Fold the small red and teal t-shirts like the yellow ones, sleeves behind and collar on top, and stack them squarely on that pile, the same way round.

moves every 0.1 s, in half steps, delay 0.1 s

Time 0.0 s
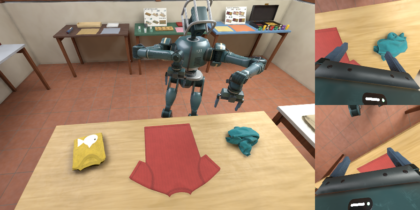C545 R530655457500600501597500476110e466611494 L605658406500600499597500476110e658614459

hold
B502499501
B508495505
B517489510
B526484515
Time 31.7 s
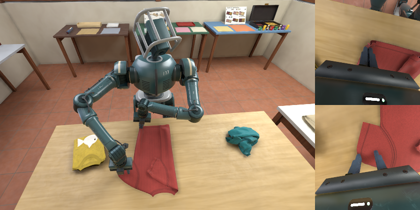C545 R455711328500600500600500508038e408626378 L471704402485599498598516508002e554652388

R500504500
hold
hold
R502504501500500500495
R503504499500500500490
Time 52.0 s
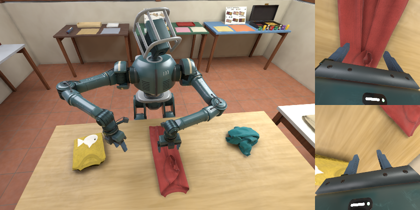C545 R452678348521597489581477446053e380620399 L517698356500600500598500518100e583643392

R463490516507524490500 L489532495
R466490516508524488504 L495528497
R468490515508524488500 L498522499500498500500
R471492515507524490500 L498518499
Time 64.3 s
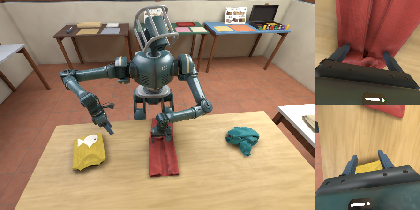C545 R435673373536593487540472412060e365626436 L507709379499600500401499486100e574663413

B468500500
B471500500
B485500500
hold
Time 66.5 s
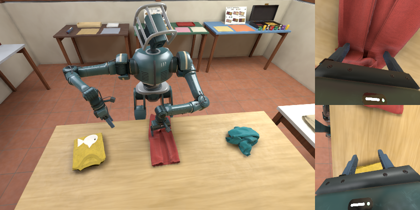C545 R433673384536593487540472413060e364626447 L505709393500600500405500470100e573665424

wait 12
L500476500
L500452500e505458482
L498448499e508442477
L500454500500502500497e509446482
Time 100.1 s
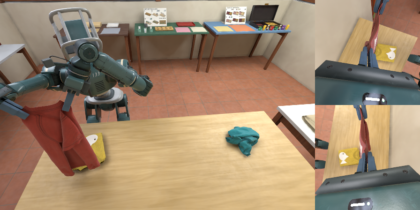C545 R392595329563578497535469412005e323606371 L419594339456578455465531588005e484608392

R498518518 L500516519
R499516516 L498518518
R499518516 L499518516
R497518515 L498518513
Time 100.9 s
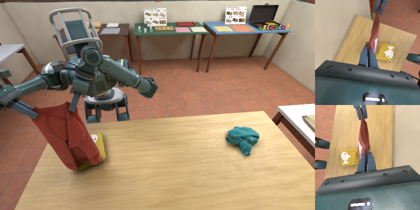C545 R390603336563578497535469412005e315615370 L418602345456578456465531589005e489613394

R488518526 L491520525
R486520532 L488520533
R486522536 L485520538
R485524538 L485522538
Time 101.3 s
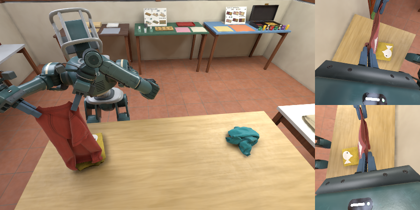C545 R388608342563578497535469412005e309620371 L415606352456578455465531588005e491616394

R484526539502498501500 L485526538
R485530538 L484532539
R485534538503500502500 L484534539503500499500
R485540538506500502500 L485538538506500502500
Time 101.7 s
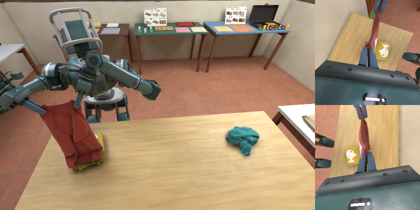C545 R384614351562578498535469412005e302626373 L412612360456578455465531588005e493618395

R485544538506500502500 L484544539508500503500
R485544538508500503500 L486546539508500503500
R486540536508500503500 L486542536508500503500
R490526522 L490524522
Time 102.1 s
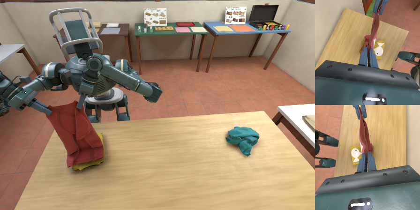C545 R381622359561579501535474410005e297631376 L409621368455579459464526590005e494622395

L497508508
hold
hold
hold
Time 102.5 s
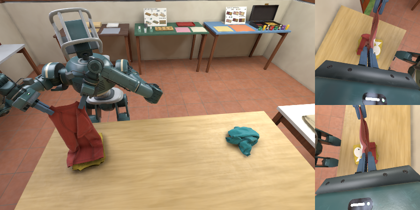C545 R380625361561579502536475410005e295633377 L408624370454580461464524590005e494623396

hold
hold
hold
hold
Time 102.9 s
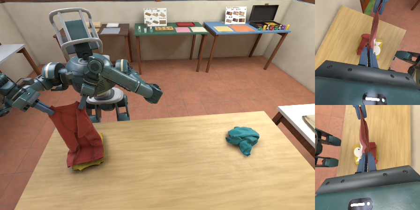C545 R380625361561579503536476410005e295633377 L408624370454580461464524590005e494623396

hold
hold
hold
hold
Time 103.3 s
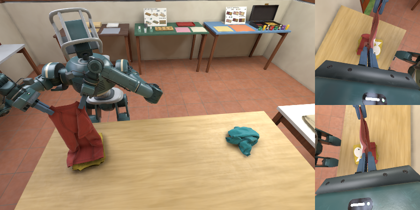C545 R380625361561579503536476410005e295633377 L408624370454580461464524590005e494623396

hold
hold
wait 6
R493520517503500502500 L492518519503500502500
R485538533507500504500 L486536536505500503500
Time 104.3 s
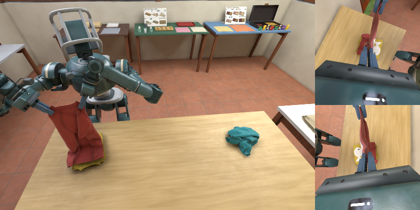C545 R380627363560580503536477410005e294634377 L407625372454580461464523590005e495624396

R481544543508500503500 L483544544506500502500
R481544543508500503500 L483544544508500503500
R481546543508500503500 L483544544509500504500
R483544541508500503500 L484544542509500504500
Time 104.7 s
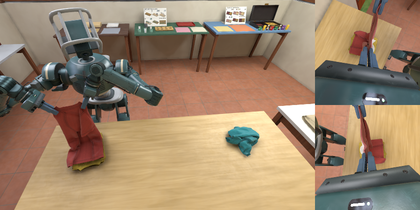C545 R376637372559581508536483408005e287640383 L403635382452581466463517591005e495628396

R486544536509500504500 L485544538509500504500
R489544531509498504500 L486544532509500504500
R492544523509498504500 L490544522509500504500
R493540514509500504500 L495540516509500504500
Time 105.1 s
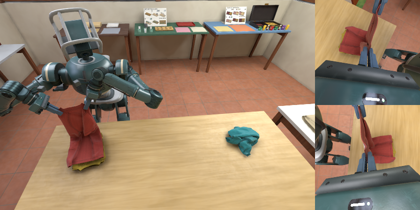C545 R373646379557581514537490408005e283644387 L400645389450581471463510592005e495634395

R496524507507500504500 L497524508506500502500
hold
R500500500
hold
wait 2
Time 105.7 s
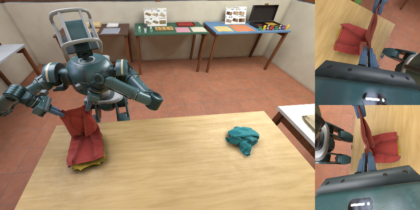C545 R373650380555582516537493407005e282646388 L400648389449582473463507593005e495636396

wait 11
R504518486506500502500 L504518486508500503500
R509536472514500504500 L510536473513500506500
R513542466517500507500 L513542466516500508500
R513540466514500507500 L512540467516500505500
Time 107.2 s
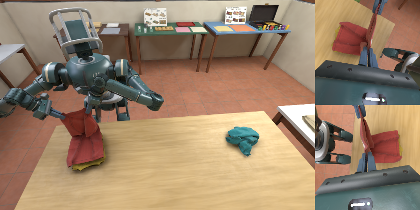C545 R374655376553582522537500407005e285649386 L401653386447582479463500593005e499643400

R512540467513500506500 L512540467516500505500
R512540467513502506500 L512540467514500507500
R513538466514500507500 L515540467513500506500
R514536464516500505500 L513538466513500506500
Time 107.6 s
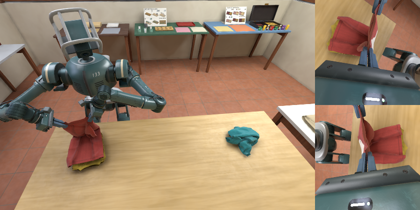C545 R376662370550582529537511408005e289651384 L404661379443581487463489592005e501648403

R513536463514500504500 L514536464514500504500
R514538461513500506500 L515536462514500504500
R516536461513500506500 L515536462513500506500
R516536461511500505500 L515536462513500506500
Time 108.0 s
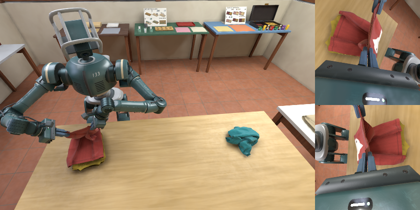C545 R380672361546580540536524410005e299655379 L407670370440580497464476590005e501655406

R514534461511502505500 L515536459513498506500
R514534461513502506500 L514536461513498506500
R515534462511500505500 L515536462512500503500
R514534464509500504500 L514534464511500502500
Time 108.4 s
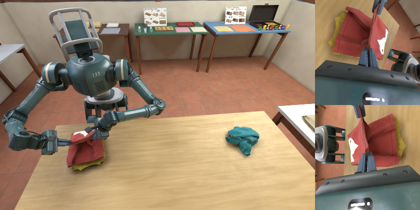C545 R383679352543577547535534413005e308656375 L411678361436577505465466587005e499658406

R513534466509500504500 L513532466509500504500
R515534467509500504500 L512532467509500504500
R515532467509500504500 L514532468509500504500
R512532467508500505500 L513532470509500504500
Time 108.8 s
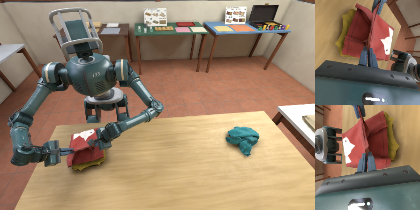C545 R386687344541574553534542416005e318655372 L414685354434575511466458584005e496661404

R511530469507500504500 L513532470508500503500
R511530472508502503500 L511532472508500503500
R511530472508500503500 L509530472507498504500
R509530475505500503500 L509528475505498503500
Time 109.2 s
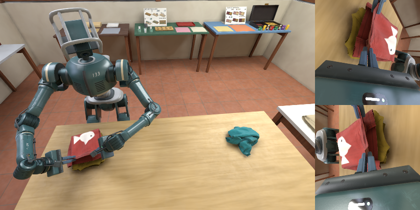C545 R388693338539572557533547418005e327654370 L416691348433572515468452582005e493662402

R505518484 L507518486
hold
hold
hold
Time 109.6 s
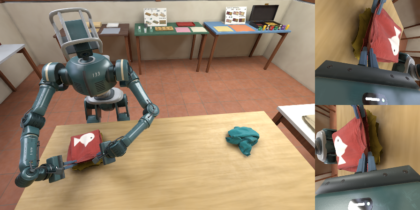C545 R389697335538571559532550419005e335652369 L417695345431571517468450580005e490664401

hold
hold
R501500498500500500506 L501500498500500500506
R501498498500500500511 L501498496498500499511
R501496498498500499500 L501496496
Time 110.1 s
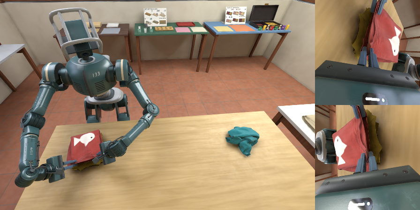C545 R390697335538571559532550419016e335652369 L417695344431571516468450581016e490663401

R501496496497500498500 L499496497497500498500
R501498491496500499500 L503496495495500497500
R503498488494500498504 L508498488494500498504
R503496481491500496500 L512498482492500497500
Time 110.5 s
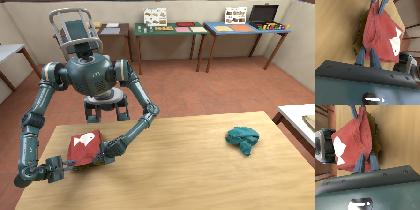C545 R390696333539573557533547418020e335651369 L418694343433572514467454582020e491663401

R503496473489500495500 L517496478489500495500
R504498469487500494500 L519496474487502494500
R503498466486500496504 L522498474487500494504
R500496467484500495500 L523498477484500495500
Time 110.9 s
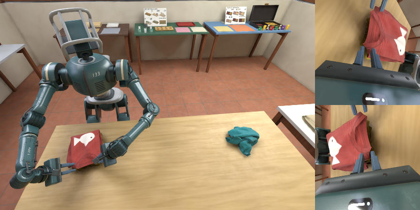C545 R390695327542575551534539414024e338649369 L422694338435576509466461586024e491661400

R499496468484500495500 L523498479484500495500
R493498474484500495500 L522496485484500495500
R492494480484500495506 L519494493484500495506
R486490488486500493500 L516490501486500493500
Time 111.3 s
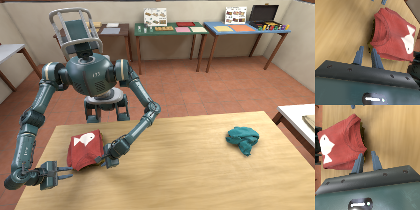C545 R389694321545580540536525410030e336647368 L427693334439579498464475590030e494659402

R483482493486500493505 L517482507486500493505
R477472495486500493500 L519472510484500495500
R473462497484500495505 L522462514484500495505
R471452497484500495500 L524454518484500495500
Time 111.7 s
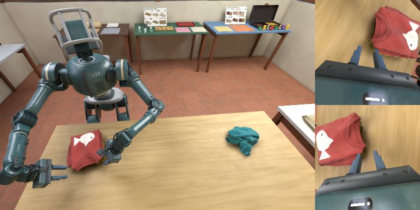C545 R385689320549581531537513408040e324648369 L431687336443581489463487592040e500657406

R468446498484500492505 L525446521484500495505
R463438502484500492500 L526438526486500493500
R459434504484500495505 L526434529484500492505
R456428505483500493500 L529430533483500493500
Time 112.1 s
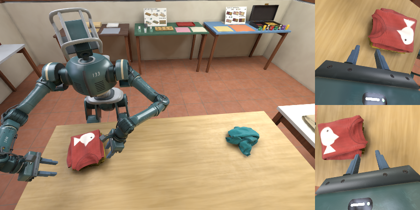C545 R377675320553582521537499407050e310646371 L437673342447582478463501593050e508651412

R458432509486500493500 L525434535484500495500
R474458507491500496500 L515458522
L506486506
L501500498500500500500
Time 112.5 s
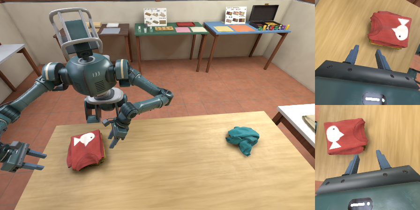C545 R371666321556582514537491407050e303643374 L440664347449582472463509592050e512647417

hold
hold
R490530519
R482560538503498499497
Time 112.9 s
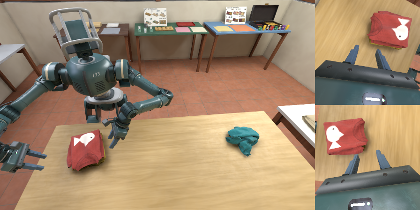C545 R370668322555582514537491408050e301645375 L440664347449581472463509592050e512647417

R480570545504496501500
R484566542
R487562537503498502500
R490560534503498502500
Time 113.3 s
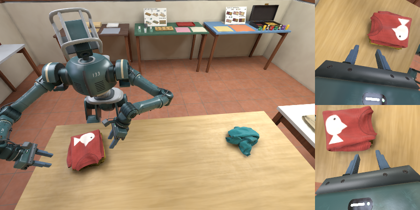C545 R367683332555582517539494408047e294653382 L440664347449581472463509592050e512647417

R493556529502496501500
R494554524503496499497
R494550520504498501500
R499550516503498502500
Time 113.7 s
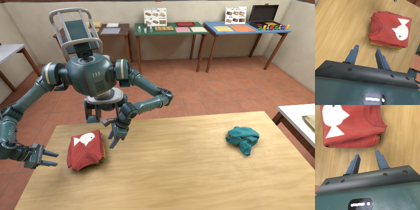C545 R365695338554582521541496409044e291658386 L440664347449582472463509592050e512647417

R502548511
R504548508
R507540507
R512530508
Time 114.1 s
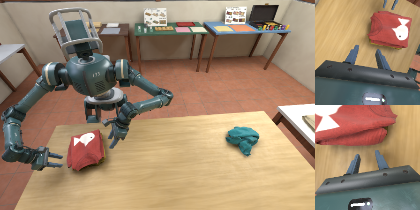C545 R366705340553582521542497409044e291662387 L440664347449582472463509592050e512647417

R517514507
R519504508
R522500510
R524500511
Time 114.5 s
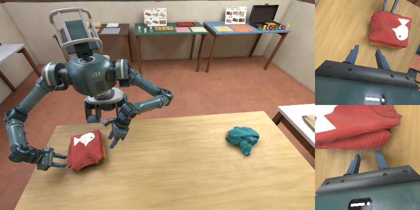C545 R370707342553582521542497409044e293663387 L440664347449582472463509592050e512647417

R523500508
R522500507
R519496508
R516490508
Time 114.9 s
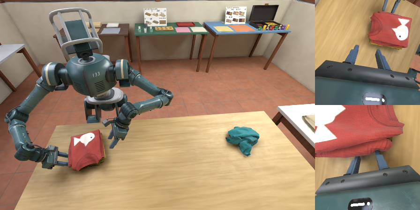C545 R375707343553582521542497409044e294664386 L440664347449582472463509592050e512647417

R513484506
R514480504
R512480503
R506482502
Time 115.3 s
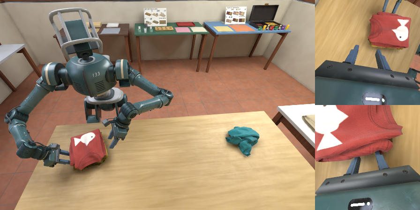C545 R378703344553582521542497409044e295663385 L440664347449582472463509592050e512647417

R494486498
R484488495
R477492492
R469492489
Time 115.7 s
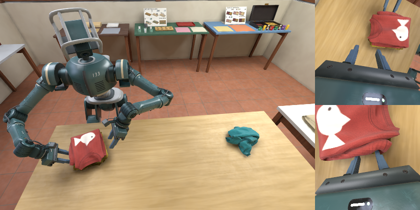C545 R376700344553582521542496409044e294662385 L440664347449582472463509592050e512647417

R467492488
R473488487
R480480487
R484472487
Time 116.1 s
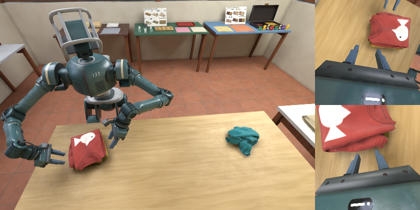C545 R369697341553582521542497409044e291659386 L440664347449582472463509592050e512647417

R486460488
R487448487
R488436485
R493428486
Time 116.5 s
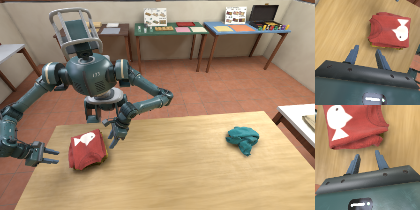C545 R366688338553582521541497409044e291656384 L440664347449582472463509592050e512647417

R495420485
R497420486
R498450492
R499484497
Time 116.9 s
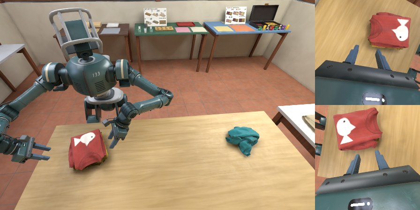C545 R365671335553582521541496409044e293648380 L440664347449582472463509592050e512647417

hold
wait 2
B500501500
B500503500
B500504500
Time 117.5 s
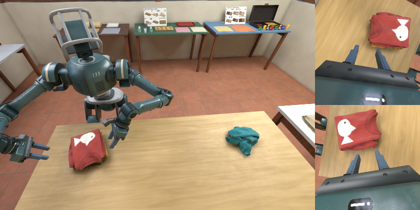C545 R366671335553582521541497409044e293648380 L440664347449582472463509592050e512647417

B499506500
B499508500
B499510500
B500511500
